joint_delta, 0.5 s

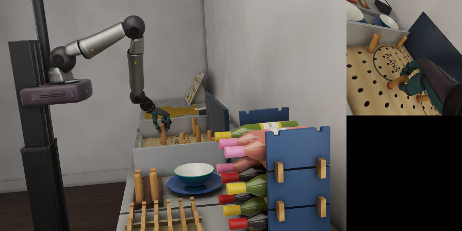R joints 6 71 26 113 2 -40 -38, 474 191 125, 9 4 -100, 85 51 10, 17, tips 14 29 124, 24 62 125, 6 62 125, -10 43 56, -22 42 51. Torso joints 871. Base. Camera 497 -1664 556, 2 98 -19, 100 -4 -8

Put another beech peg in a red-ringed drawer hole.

R502475503516510509501510t500495500i500505500m500505500r500500500l500500500 B500500500
